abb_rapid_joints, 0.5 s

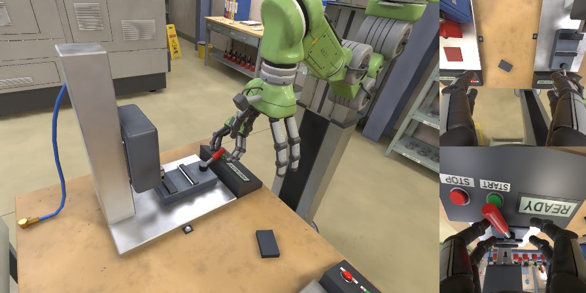R joints -35 -40 64 82 139 89 89, 466 -5 103, 57 9 -82, -18 98 -1, 66, tips 18 -45 147, 18 38 147, -18 38 147, -18 -38 147. L joints 8 31 85 2 107 163 -171, 585 270 343, 0 0 -100, 0 -100 0, 126, tips 18 74 147, 18 -74 147, -18 -74 147, -18 74 147. Torso joints 788. Camera 919 557 638, -50 -65 -57, -82 56 8
T_ROB_R: MoveAbsJ [-35.1,-40.4,64.4,82.4,138.8,88.8,88.6], vmax, fine, tool0;
T_ROB_R: g_MoveTo 66.4;
T_ROB_R: Set_thumb [18.1,-44.7,146.8];
T_ROB_R: Set_index [18.4,37.7,146.7];
T_ROB_R: Set_middle [-18.4,37.7,146.7];
T_ROB_R: Set_ring [-18.4,-37.7,146.7];
T_ROB_L: MoveAbsJ [8.4,30.5,85.1,2.1,107.1,162.5,-171.3], vmax, fine, tool0;
T_ROB_L: g_MoveTo 126.1;
T_ROB_L: Set_thumb [18.4,74.0,146.6];
T_ROB_L: Set_index [18.4,-74.1,146.5];
T_ROB_L: Set_middle [-18.4,-74.1,146.5];
T_ROB_L: Set_ring [-18.4,74.1,146.5];
Set_torso [788.3];

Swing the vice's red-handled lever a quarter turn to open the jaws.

T_ROB_R: MoveAbsJ [-45.4,-27.1,61.8,71.8,132.7,92.5,96.9], vmax, fine, tool0;
T_ROB_R: g_MoveTo 46.8;
T_ROB_R: Set_thumb [18.6,-30.8,145.7];
T_ROB_R: Set_index [18.4,38.0,146.7];
T_ROB_R: Set_middle [-18.4,38.0,146.7];
T_ROB_R: Set_ring [-18.4,-38.0,146.7];
T_ROB_L: MoveAbsJ [8.4,30.8,84.7,2.2,107.2,162.5,-171.2], vmax, fine, tool0;
